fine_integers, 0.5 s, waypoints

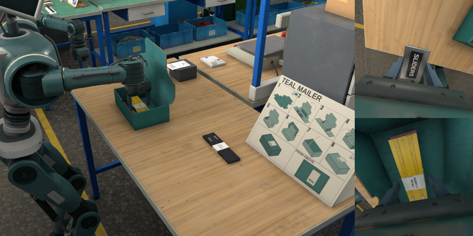R 468 -5 42, -1 -1 -100, 100 1 -1, 75. L 294 268 145, 0 -2 -100, 12 -99 2, 55. Base. Camera 4 -1345 849, 37 76 -53, 89 -45 -1
46777,-517,4243,-22118,-22284,251,7500,29361,26778,14531,31185,1869,54,5522,0,0,0

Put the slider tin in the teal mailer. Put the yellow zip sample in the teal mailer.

46793,-581,10724,-22115,-22278,252,7500,35301,17207,13914,30419,-7353,101,4570,2,8,1
